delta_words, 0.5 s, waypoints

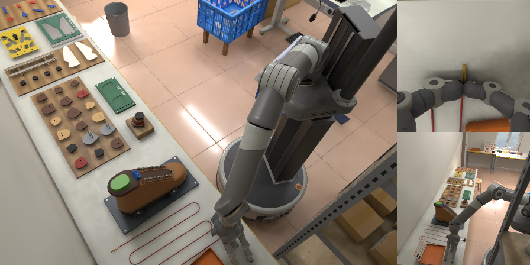R 154 1125 297, 4 100 -6, 54 -7 -84, 0, tips 0 -12 157, 30 120 161, 0 8 160, -30 120 161. Base. Camera 1128, 4 82 57, 100 -5 0

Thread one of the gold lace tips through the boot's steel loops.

R right 1 up 24 away 3 tipnear 1 ccw 5 tipleft 2t500502499i500487509m500495498r500487509 B500500500
